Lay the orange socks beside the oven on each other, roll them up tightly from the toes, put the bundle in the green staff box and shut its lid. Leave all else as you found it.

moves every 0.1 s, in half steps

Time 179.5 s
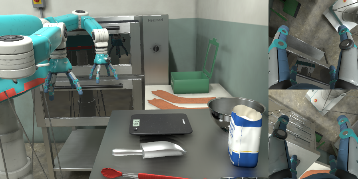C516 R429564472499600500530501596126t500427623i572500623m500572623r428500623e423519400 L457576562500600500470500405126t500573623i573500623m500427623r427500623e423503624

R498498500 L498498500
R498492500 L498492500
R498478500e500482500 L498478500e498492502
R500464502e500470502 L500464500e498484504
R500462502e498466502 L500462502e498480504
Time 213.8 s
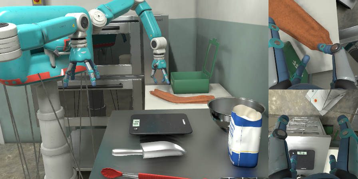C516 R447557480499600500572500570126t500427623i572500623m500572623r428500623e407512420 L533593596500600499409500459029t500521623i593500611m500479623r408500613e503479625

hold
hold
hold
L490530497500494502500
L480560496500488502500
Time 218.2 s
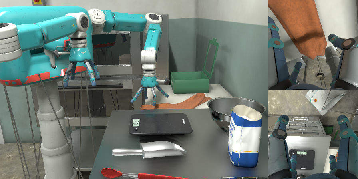C516 R447557481499600500572500570126t500427623i572500623m500572623r428500623e407512420 L515600536500600500530500405088t500550623i594500611m500448623r408500612e523512600

L498486502500434500500
L498484500500436500500m500502500
L498484502500436500500e500492502
L496486502500434500500
L498486500500434502500
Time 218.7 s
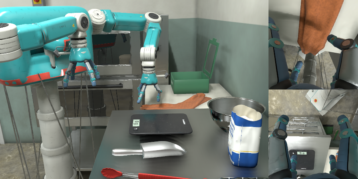C516 R447557480499600500572500570126t500427623i572500623m500572623r428500623e407512420 L514597536500600500580500440083t500548623i594500611m500452623r408500612e523511602

L498484502500436502500
L498484502500436500500
L498486502500442500500
L498492500500468500500
L498496500500490500500
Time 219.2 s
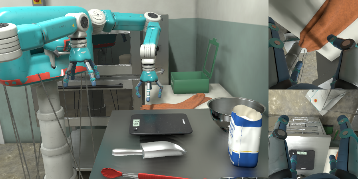C516 R447557480499600500572500570126t500427623i572500623m500572623r428500623e407512420 L514594536500600500599500487083t500548623i594500611m500452623r408500612e522511603

hold
hold
L498508502499500484500
L496518504499498470500
L490522505497498466500
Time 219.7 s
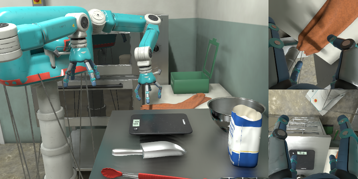C516 R447557480499600500572500570126t500427623i572500623m500572623r428500623e407512420 L514597537514599499598486488083t500548623i594500611m500452623r408500612e522514603

L486524505495498463500
L478530504495498463500
L472534504497498466500
L480542502498500476500e490560481
L494550499497502488500e491540485
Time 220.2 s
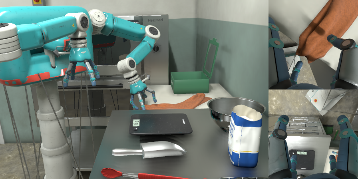C516 R447557480499600500572500569126t500427623i572500623m500572623r428500623e407512420 L509607537541591496591459490083t500548623i594500611m500452623r408500612e520529599

L510542499e493524493
L520528500500500498500
L528512498
L530502499i504500496
L524500500i504500497r498500498
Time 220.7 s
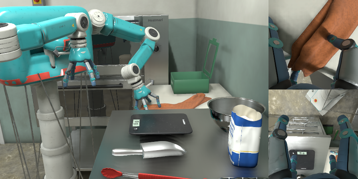C516 R446557481499600500572500570126t500427623i572500623m500572623r428500623e407512420 L515612536542591495590458490083t500548623i595500609m500452623r405500610e520531599

Lr497500498
Li502500498
Li499500500r498500498
Li499500501r498500498
Lt500497500i499500501m500504500r500500499
L496494500t500496500m500505500r501500501
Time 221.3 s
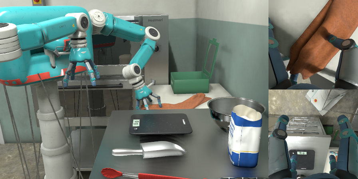C516 R447557481499600500572500570126t500427623i572500623m500572623r428500623e407512420 L516612536542591495590458490082t500548623i597500607m500452623r402500607e520531599

L494492501m500505500
L492490501t500496500m500505500
L492490501t500495500m500505500
L492490501t500495500m500505500
L492490501t500495500m500505500
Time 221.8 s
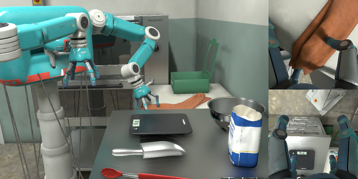C516 R447557480499600500572500570126t500427623i572500623m500572623r428500623e407512420 L514611537542591495590458490068t500541623i597500608m500460623r403500608e520530599

L492490501t500495500m500505500
L492490501t500495500m500505500
L494492501t500495500m500505500
L494492501500500502500t500495500m500505500
L494492501t500494500m500505500
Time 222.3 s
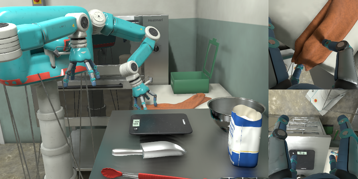C516 R447557480499600500572500570126t500427623i572500623m500572623r428500623e407512420 L512609537541591495590458490054t500534623i597500608m500466623r404500608e520530599

L494492499500500502500t500495500m500505500
L494494499t500494500m500505500
L496494502t500494500m500505500
L496494502500500502500t500494500m500505500
L496492502500500504500t500494500m500505500
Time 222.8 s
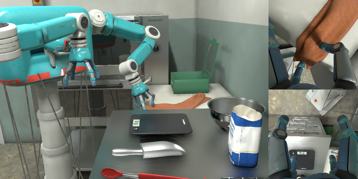C516 R447557480499600500572500570126t500427623i572500623m500572623r428500623e407512420 L511608537540592495591460490038t500525623i597500608m500473623r404500608e520529599

L498492502501500506500t500494500m500505500
L498494502t500495500m500505500
L498494500500500504500t500494500m500505500
L496494500499500506500t500495500m500505500
L498494500501500506500t500495500m500505500
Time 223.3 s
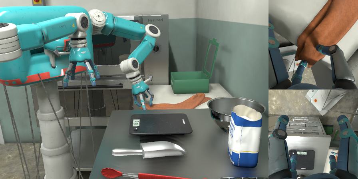C516 R447557480499600500572500570126t500427623i572500623m500572623r428500623e407512420 L511606537536593496593464490022t500516623i597500608m500480623r404500608e521527600

L498494502501500508500t500494500m500505500
L498496502501500510500t500495500m500505500
L500496500499500510500t500494500m500505500
L500496500499500508500t500494500m500505500
L500494502501500510500t500494500m500506500
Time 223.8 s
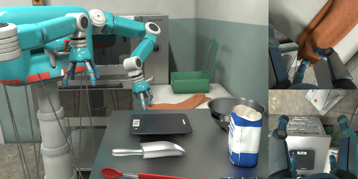C516 R447557481499600500572500570126t500427623i572500623m500572623r428500623e407512420 L510606537528596496595472490008t500508624i597500608m500487623r404500608e521525601

L504490502502500518500t500494500m500506500
L510484501504500528500t500494500m500506500
L512482499503500532500t500494499m500507499
L512482499503500532500m500509499
L510482499503500532500
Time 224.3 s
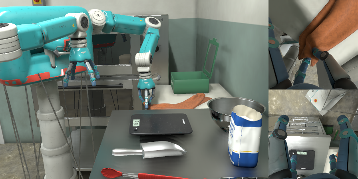C516 R447557480499600500572500570126t500427623i572500623m500572623r428500623e407512420 L512603537503600500599497489001t500504626i597500608m500490626r404500608e522517602

L512480499503500532500t500482489i497500502m500524485r503500502
L512482499503498534500t500470478i495500504m500538467r505500504
L510484499503498530500t500464468i495500504m500544452r505500504e505490492
L504488500502500518500i495500504m500544453r505500504e505490492
Li495500504r505500504e502496496
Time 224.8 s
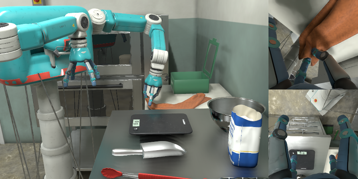C516 R447557480499600500572500570126t500427623i572500623m500572623r428500623e407512420 L514599536477597502597523490000t500503625i592500612m500490626r408500612e523513600

L498498502500500502500i495500504r505500504
Li494500504r506500504
L500498502i494500504r506500504
Li494500503r506500504
L502498502500500502500i494500503r506500503
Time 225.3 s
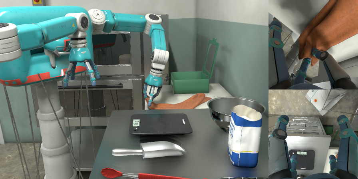C516 R447557480499600500572500570126t500427623i572500623m500572623r428500623e407512420 L514599537475597502596525490000t500503625i584500617m500490626r416500618e523513600

L514498501501500514500i494500503
L528498498504500526500i495500503
L534498497503500532500i496500502r504500502
L535498495503500534500i497500502
L534500497503500532500
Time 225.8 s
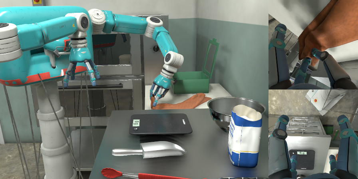C516 R447557480499600500572500570126t500427623i572500623m500572623r428500623e407512420 L521599536453588505588547491000t500503625i577500621m500490626r423500621e525518595

L534504497503500532500
L538512497503500532500
L536520499503500530500
L522524500502500520500
L510524501501500510500
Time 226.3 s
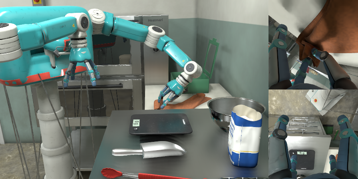C516 R447557480499600500572500570126t500427623i572500623m500572623r428500623e407512420 L529603535431572507571570492000t500503625i576500622m500490626r424500622e525529581

L502514502
L500504502
hold
L500498502500500500500
hold
hold
